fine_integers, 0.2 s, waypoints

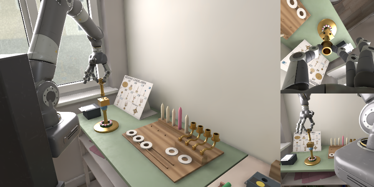R 620 -8 1105, 0 0 -100, -5 100 0, 23, tips 0 -25 175, 30 95 177, 0 21 177, -30 94 176. Base. Camera -496 -482 1405, 93 18 -33, 18 -98 -5
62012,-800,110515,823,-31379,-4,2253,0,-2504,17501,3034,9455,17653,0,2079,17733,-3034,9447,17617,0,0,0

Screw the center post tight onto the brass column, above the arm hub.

61839,-909,110203,824,-31425,-120,813,0,-476,16644,3034,9443,17662,0,-1151,16180,-3034,9429,17623,6,0,0
